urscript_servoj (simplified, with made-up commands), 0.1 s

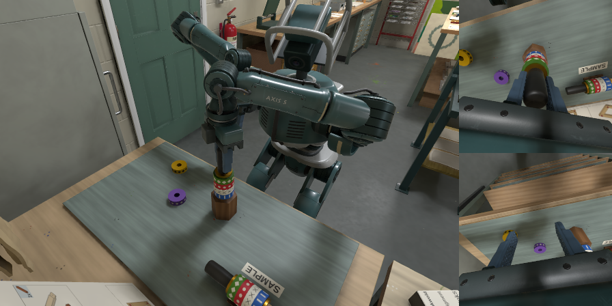R joints 148 33 -106 125 -55 77 -103, 313 -83 1013, 26 3 -97, -11 99 0, 66. L joints 125 15 -99 71 122 -101 34, 474 55 1052, 0 0 -100, 39 92 0, 31. Torso joints 245. Base. Camera 820 386 1456, -59 -53 -62, -67 74 0
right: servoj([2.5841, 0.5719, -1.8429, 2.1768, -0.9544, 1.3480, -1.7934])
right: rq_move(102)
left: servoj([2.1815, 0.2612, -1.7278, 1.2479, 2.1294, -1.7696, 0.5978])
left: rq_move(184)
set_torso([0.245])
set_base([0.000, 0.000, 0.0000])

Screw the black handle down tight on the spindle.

right: servoj([2.5850, 0.5723, -1.8420, 2.1756, -0.9530, 1.3495, -1.7945])
left: servoj([2.1314, 0.2657, -1.6480, 1.2418, 2.0737, -1.8140, 0.1308])
left: rq_move(205)
